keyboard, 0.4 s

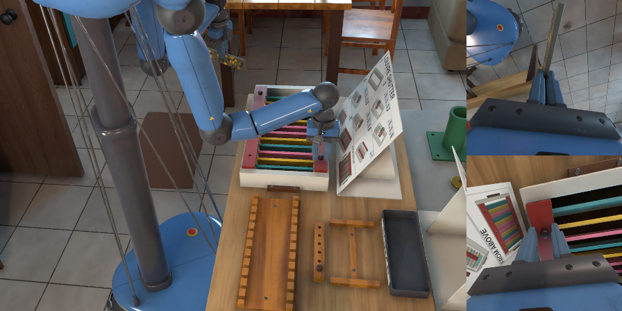R 214 1033 1152, 0 100 0, -99 0 13, 27. L -93 973 1688, 4 100 4, 59 -6 81, 7. Base. Camera 1118, -4 66 75, 100 6 0

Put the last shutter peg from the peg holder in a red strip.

R> r9 s1 L> x7
